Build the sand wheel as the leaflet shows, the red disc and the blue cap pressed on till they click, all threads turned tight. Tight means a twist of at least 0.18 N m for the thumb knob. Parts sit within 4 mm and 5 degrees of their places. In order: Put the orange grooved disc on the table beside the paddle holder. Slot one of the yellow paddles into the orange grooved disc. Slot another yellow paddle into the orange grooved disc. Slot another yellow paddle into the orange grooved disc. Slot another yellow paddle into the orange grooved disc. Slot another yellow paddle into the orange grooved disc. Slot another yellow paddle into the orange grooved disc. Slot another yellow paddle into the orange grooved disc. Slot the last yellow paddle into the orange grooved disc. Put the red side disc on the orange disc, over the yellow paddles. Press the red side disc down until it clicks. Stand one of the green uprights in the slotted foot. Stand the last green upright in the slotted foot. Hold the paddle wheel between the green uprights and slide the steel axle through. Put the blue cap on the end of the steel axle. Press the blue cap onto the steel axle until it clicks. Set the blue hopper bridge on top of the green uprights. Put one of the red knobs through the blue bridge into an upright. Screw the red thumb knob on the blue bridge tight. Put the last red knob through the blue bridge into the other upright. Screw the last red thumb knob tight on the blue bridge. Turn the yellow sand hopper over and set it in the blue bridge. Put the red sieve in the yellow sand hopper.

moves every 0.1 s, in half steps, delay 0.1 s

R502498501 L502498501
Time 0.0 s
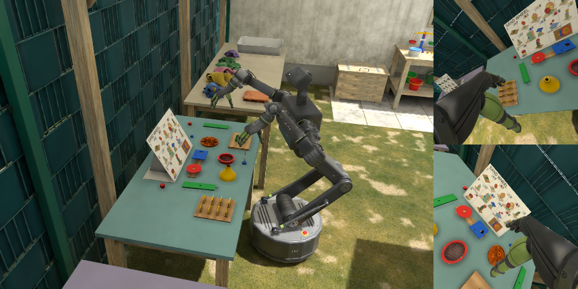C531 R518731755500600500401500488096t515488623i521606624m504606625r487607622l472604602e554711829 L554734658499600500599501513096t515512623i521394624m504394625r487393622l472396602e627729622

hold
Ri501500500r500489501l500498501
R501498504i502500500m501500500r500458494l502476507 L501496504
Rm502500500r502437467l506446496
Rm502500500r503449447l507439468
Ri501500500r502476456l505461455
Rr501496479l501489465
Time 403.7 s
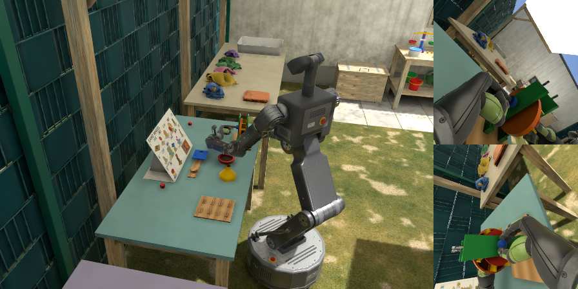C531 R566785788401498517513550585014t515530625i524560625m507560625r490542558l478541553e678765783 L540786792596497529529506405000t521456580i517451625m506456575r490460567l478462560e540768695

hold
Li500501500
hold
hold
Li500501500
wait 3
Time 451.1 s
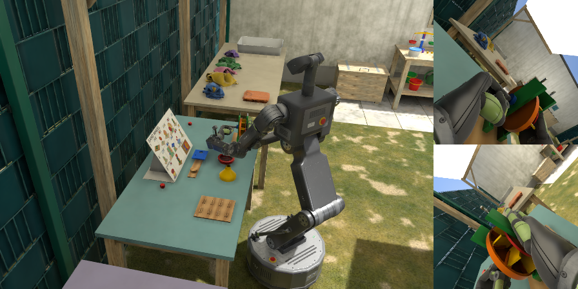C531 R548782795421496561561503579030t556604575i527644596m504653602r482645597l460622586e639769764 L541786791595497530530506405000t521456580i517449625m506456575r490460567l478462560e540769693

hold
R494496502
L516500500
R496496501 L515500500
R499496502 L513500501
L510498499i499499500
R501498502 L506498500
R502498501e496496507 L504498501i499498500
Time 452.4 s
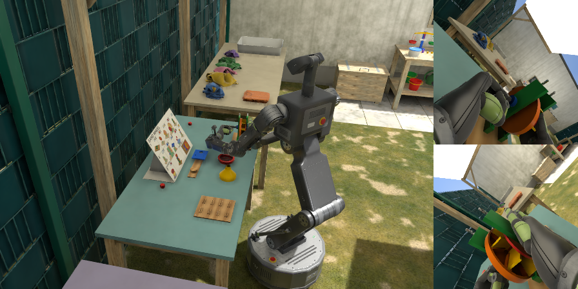C531 R549782796421495561561503579030t556604575i527644596m505654602r482645597l460622586e640769765 L540786792596497529529506405000t521456580i517452625m506456575r490460567l478462560e540768695

R508498498 L496496501i500498501
R515498496 L488496501i500499500
R528498495498498501500 L484496502i500501500
R538498494496496501500 L484496502
R545502492489488505500 L492498500
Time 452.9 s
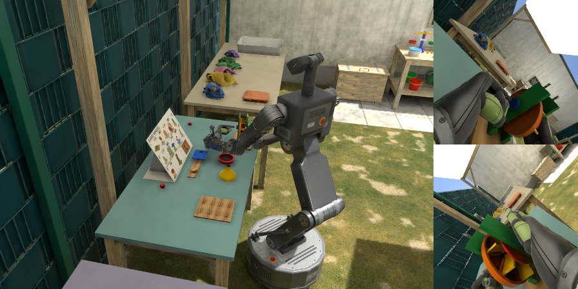C531 R553782795420496560560504580030t556604575i527644596m504654602r482645597l460622586e643770766 L536786792596497529529506405000t521456580i517451625m506456575r490460567l478462560e538766697

R548504487477476508500
R552502486468468511500e592496544
R554504485464462514500e600484550
R550506485462460514500
R545506484464462512500
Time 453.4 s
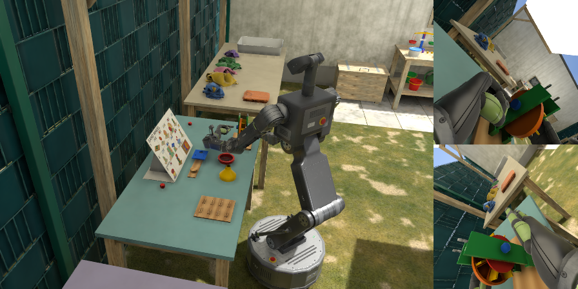C531 R566784791407501537536530588030t556604575i527644596m504654602r482645597l460622586e665770776 L536786792596497529529506405000t521456580i517452625m506456575r490460567l478462560e537765698

R538502488470470510500
R527500491479478508500
R515500494489488505500
hold
hold
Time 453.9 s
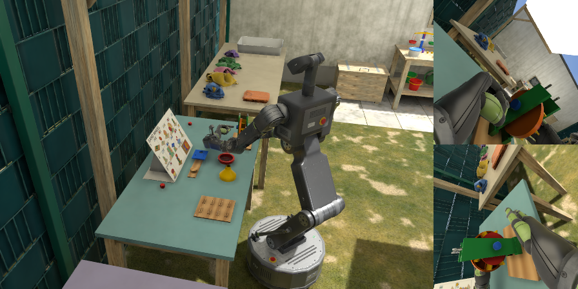C531 R573785787401500517514551585030t556604575i527644596m504654602r482645597l460622586e683764783 L536786792596497529529506405000t521456580i517452625m506456575r490460567l478462560e537765699

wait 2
Rt501500500i500499501
Rt514488507i500493508m501496504r500497504
Rt522462524i499485515m501484514r501468521l501489509
Rt509432541i498470523m502469520r505419515l507453519
Rt471412543i498470519m502465518r507403475l516423496
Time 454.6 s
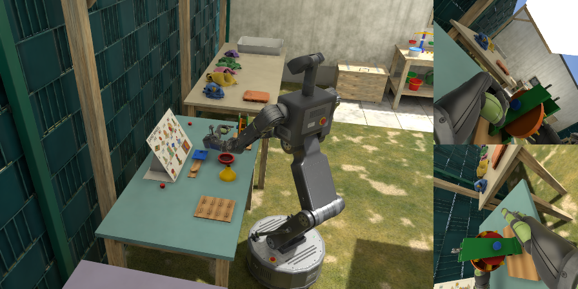C531 R572785787401500517515551585036t569592582i526637604m505648607r482637605l460620588e684764783 L536786792596497529529506405000t521456580i517452625m506456575r490460567l478462560e537765699

Rt445423528i498478512m501469510r506431451l516432467
Rt448448509i499490505l519467457
Rt470474498r501497483l508495477
Rr500500494l500500492
Rt495496498r500501496l501500497
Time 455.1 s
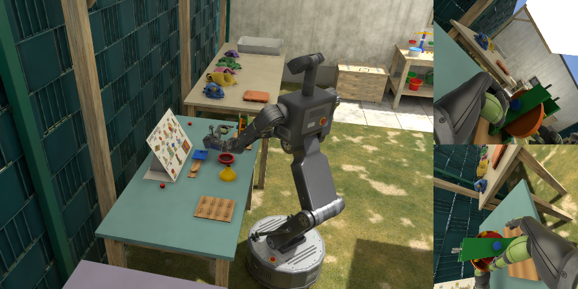C531 R572785787401500517515551585096t520492625i524607624m506607625r490539570l479539563e684764783 L536786792596497529529506405000t521456580i517452625m506456575r490460567l478462560e537765699

Rt498510501i500488501m500491500l500500498
R499498498t499513501i500485501m500488500
R498498499t500515501i500487501m500488500
R494498502t500512500i500488500m500488500
R492498502t500512500i500488500m500488500
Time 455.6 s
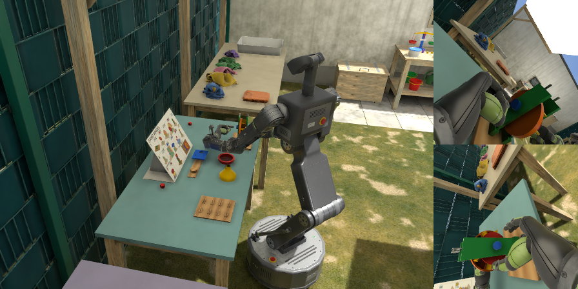C531 R572785787401500517515551585077t515501625i524592625m506596625r490540567l478539560e683764783 L536786792596497529529506405000t521456580i517452625m506456575r490460567l478462560e537765699

R492498502t500513500i500490500m500488500
R492498502t500512500i500489500m500488500
R492498500502498499500t500510500i500489500m500488500
R494498500t500507500i500494500m500489500
R498498499500500500500t500502500i500496500m500495500
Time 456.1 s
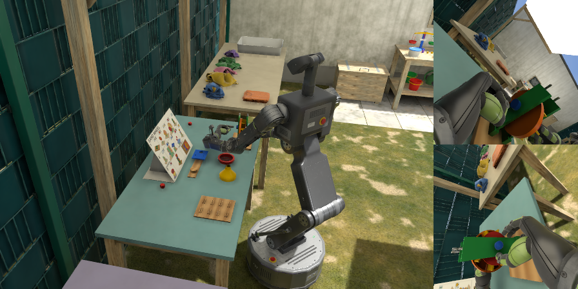C531 R569785788401500516514550585041t515519625i524574626m506577625r490540567l478539560e681764783 L536786792596497529529506405000t521456580i517452625m506456575r490460567l478462560e537765699

R498498501t500499500m500499500
R500498500t500507499i500494499m500496499r500500499l501500499
Rt500501500i500498500m500499500
Rt500501500i500501500
R499498498i500502500
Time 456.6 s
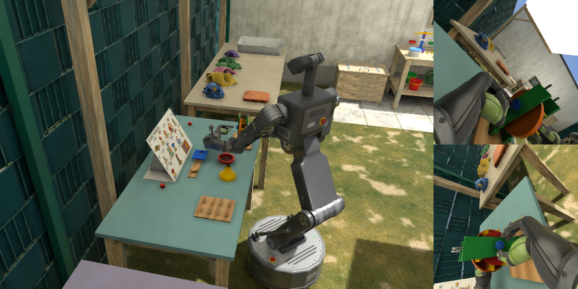C531 R569785788401500516514550585028t515525624i524568625m506569625r490540566l479539559e680764783 L536786792596497529529506405000t521456580i517452625m506456575r490460567l478462560e537765699

R494498500
R488498501
R486498502
R488498501
R494498500
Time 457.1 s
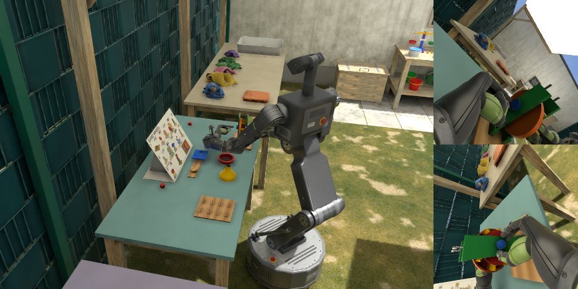C531 R566785789401500516514550585032t515523624i524570625m506570625r490540566l479539559e678764783 L536786792596497529529506405000t521456580i517452625m506456575r490460567l478462560e537765699

hold
hold
Rt500503500i500498500m500497500
Rt500506500i500496500m500495500
Ri500496500m500495500
Rt500505500i500496500m500495500
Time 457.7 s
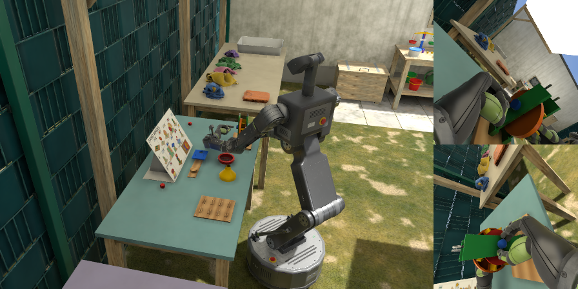C531 R565785789401500516514550585025t515527624i524567625m506567625r490540566l479539559e677765783 L536786792596497529529506405000t521456580i517452625m506456575r490460567l478462560e537765698

Rt500504500i500496500m500495500
Rt500504500i500496500m500495500
Rt500504500i500496500m500495500
Rt499500500i500501500m500494500
Rt500504499i500499500m500498499
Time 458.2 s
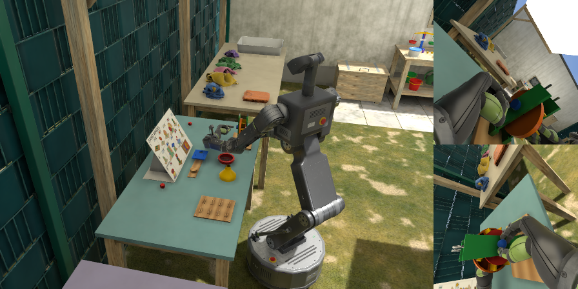C531 R565785789401500516514550585016t515531625i524563626m506561626r490540566l479539559e677765783 L536786792596497529529506405000t521456580i517452625m506456575r490460567l478462560e537765698

Rt500509497i499497499m500498498r500500498l500501498
Rt500508498i499497499m500499498r500500497l500500497
Ri500497499m500497498r500500497
Ri500496499m500496499r500500497l500500498
Rl500501498
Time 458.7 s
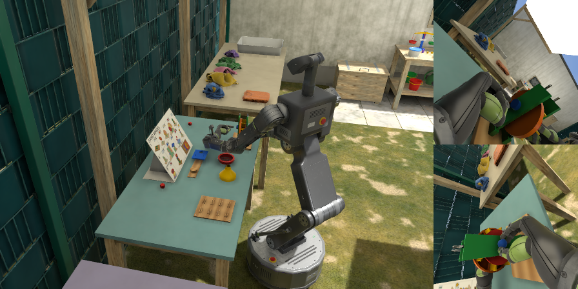C531 R565785789401500516514550585015t515532624i524563625m506561625r490540563l479539556e677765783 L536786792596497529529506405000t521456580i517452625m506456575r490460567l478462560e537765699

Rr500501498
Rr500501498l500501498
Rt501507498
Rr500501499
Rr500501499
hold
